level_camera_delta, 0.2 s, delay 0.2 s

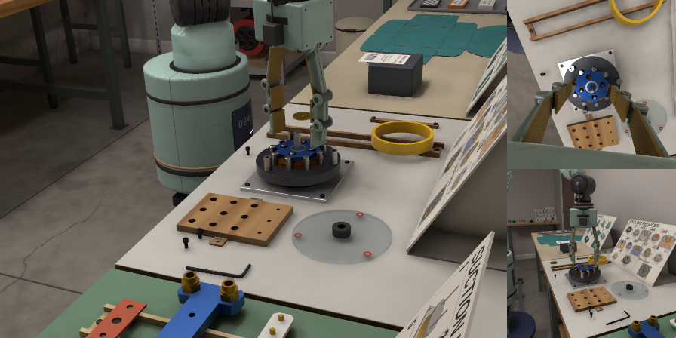R 51 490 1185, 0 100 0, 69 0 -73, 91. Base. Camera 1413, -3 43 90, 100 6 0

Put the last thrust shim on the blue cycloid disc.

R500495500 B500500500
